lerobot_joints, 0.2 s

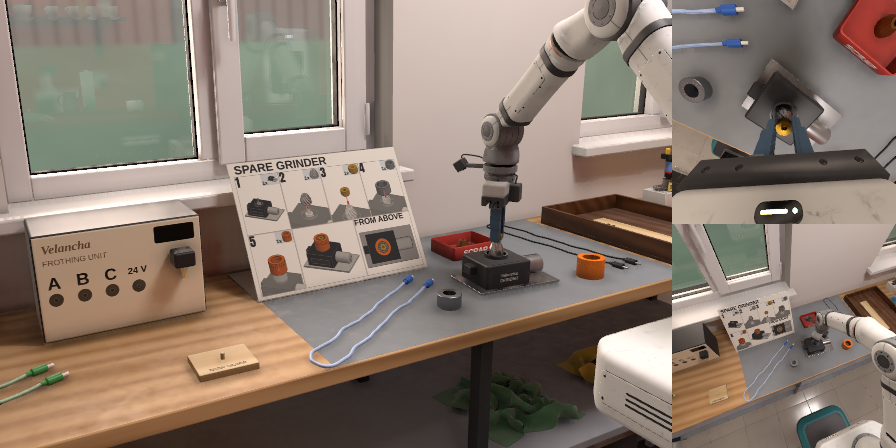R joints 4 40 93 0 47 139, 641 -37 110, 0 0 -100, 60 -80 0, 22. Torso joints 487. Base. Camera -434 893 525, 86 -44 -27, -46 -89 -2
{"j1.pos": 3.7, "j2.pos": 40.0, "j3.pos": 93.3, "j4.pos": 0.2, "j5.pos": 46.7, "j6.pos": 139.5, "grip.pos": 20, "t1.pos": 487.3, "forward.pos": 0.0, "left.pos": 0.0, "turn_left.pos": 0.0}

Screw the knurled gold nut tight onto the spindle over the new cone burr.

{"j1.pos": 3.7, "j2.pos": 39.9, "j3.pos": 93.5, "j4.pos": 0.2, "j5.pos": 46.5, "j6.pos": 161.9, "grip.pos": 10, "t1.pos": 487.3, "forward.pos": 0.1, "left.pos": 0.0, "turn_left.pos": 0.0}
